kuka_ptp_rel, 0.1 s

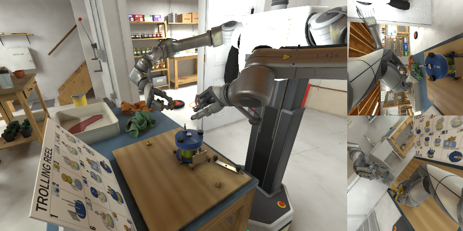R joints 65 51 -68 93 132 -52 20, 577 -48 231, -72 54 -43, 68 65 -33, 10, tips 15 30 134, 18 63 135, 7 49 68, -11 46 60. L joints 54 71 -59 123 127 -33 -110, 554 113 253, 53 -56 -63, 64 75 -12, 22, tips 14 -24 134, 16 -77 135, 6 -47 81, -11 -43 71. Torso joints 803. Base. Camera 852 558 498, -39 -82 -43, -89 44 -4

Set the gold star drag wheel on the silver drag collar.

R: PTP_REL {A1 -0.52, A2 0.55, A3 0.01, A4 -0.23, A5 1.30, A6 0.32, A7 2.20}
R: GRIP(0.0)
L: PTP_REL {A1 -0.21, A2 -1.23, A3 -0.15, A4 0.20, A5 -1.33, A6 0.66, A7 -3.21}
L: GRIP(21.8)
